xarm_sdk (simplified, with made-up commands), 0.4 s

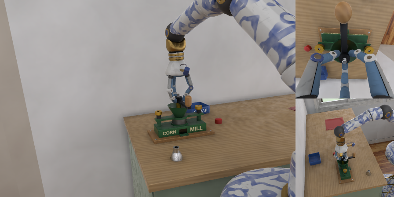R 622 91 152, 0 0 -100, 45 89 0, 26, tips 0 -22 147, 18 10 147, -18 11 146. Base. Camera -213 364 369, 96 -17 -23, -19 -98 -8
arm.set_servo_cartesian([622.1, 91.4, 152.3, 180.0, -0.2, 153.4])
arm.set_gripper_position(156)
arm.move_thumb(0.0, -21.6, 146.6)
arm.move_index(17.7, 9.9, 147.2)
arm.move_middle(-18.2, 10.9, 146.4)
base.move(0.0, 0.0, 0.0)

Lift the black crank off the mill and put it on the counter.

arm.set_servo_cartesian([622.3, 91.4, 152.2, 180.0, -0.2, 152.9])
arm.set_gripper_position(47)
arm.move_thumb(0.0, -7.8, 140.8)
arm.move_index(-1.0, -0.6, 136.8)
arm.move_middle(-1.3, 0.4, 138.0)
base.move(-0.1, 0.0, 0.0)
